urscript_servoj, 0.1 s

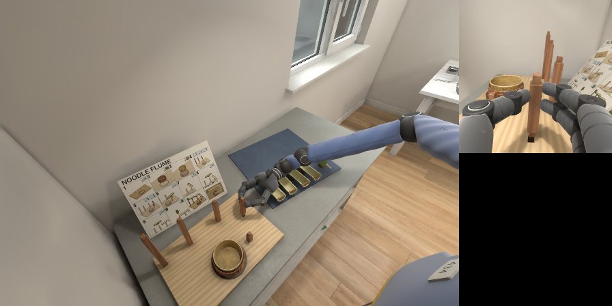R joints 52 54 -86 103 -11 39 138, 655 -48 911, -3 100 -9, 100 3 2, 15, tips 0 -19 176, 15 18 178, -15 18 178. Torso joints 761. Base. Camera 279 275 1678, 59 -41 -69, -62 -78 -7
servoj([0.9103, 0.9492, -1.4924, 1.7979, -0.1848, 0.6865, 2.4020])
rq_move(231)
set_thumb([0.000, -0.019, 0.176])
set_index([0.015, 0.018, 0.178])
set_middle([-0.015, 0.018, 0.178])
set_torso([0.761])
set_base([0.000, 0.000, 0.0000])

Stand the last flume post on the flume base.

servoj([0.9075, 0.9481, -1.4919, 1.7968, -0.1825, 0.6866, 2.4017])
rq_move(255)
set_thumb([0.000, -0.005, 0.170])
set_index([0.015, 0.007, 0.174])
set_middle([-0.015, 0.005, 0.173])
set_base([0.000, 0.000, 0.0001])
